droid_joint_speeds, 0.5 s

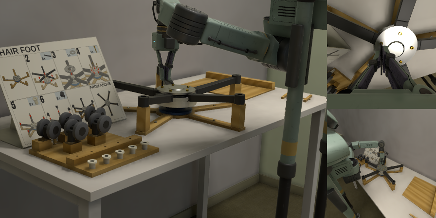R joints -75 104 78 119 72 93 -17, 621 95 139, -1 1 -100, -48 -88 0, 4. Torso joints 601. Base. Camera -558 1474 513, 63 -73 -26, -75 -66 3

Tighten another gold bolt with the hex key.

[0.04, -0.14, -0.06, -0.07, 0.10, 0.14, 1.34, 1.00, 0.000, 0.000, 0.000, 0.000]
